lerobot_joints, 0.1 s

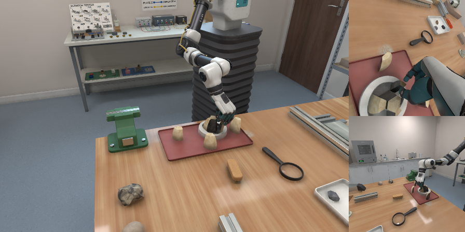R joints 11 35 83 45 -71 -26, 452 -432 82, -16 -6 -98, 92 34 -18, 8, tips 16 31 124, 16 63 125, 6 45 63, -10 42 56, -22 42 51. Torso joints 430. Base. Camera 1084 -1055 660, -72 44 -54, 52 85 -2
{"j1.pos": 11.4, "j2.pos": 34.5, "j3.pos": 83.3, "j4.pos": 44.9, "j5.pos": -71.1, "j6.pos": -25.5, "grip.pos": 8, "thumb_x.pos": 15.9, "thumb_y.pos": 31.3, "thumb_z.pos": 124.1, "index_x.pos": 15.9, "index_y.pos": 62.8, "index_z.pos": 125.3, "middle_x.pos": 6.5, "middle_y.pos": 45.0, "middle_z.pos": 62.6, "ring_x.pos": -10.0, "ring_y.pos": 42.4, "ring_z.pos": 56.1, "little_x.pos": -21.9, "little_y.pos": 41.9, "little_z.pos": 50.5, "t1.pos": 429.7, "forward.pos": 0.0, "left.pos": 0.0, "turn_left.pos": 0.0}

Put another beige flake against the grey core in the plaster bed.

{"j1.pos": 18.2, "j2.pos": 29.9, "j3.pos": 78.1, "j4.pos": 35.7, "j5.pos": -81.7, "j6.pos": -26.5, "grip.pos": 9, "thumb_x.pos": 15.0, "thumb_y.pos": 30.0, "thumb_z.pos": 124.1, "index_x.pos": 14.9, "index_y.pos": 63.6, "index_z.pos": 125.3, "middle_x.pos": 6.5, "middle_y.pos": 43.9, "middle_z.pos": 68.8, "ring_x.pos": -10.0, "ring_y.pos": 40.2, "ring_z.pos": 62.3, "little_x.pos": -21.5, "little_y.pos": 39.8, "little_z.pos": 55.1, "t1.pos": 429.7, "forward.pos": 0.0, "left.pos": 0.1, "turn_left.pos": 0.0}
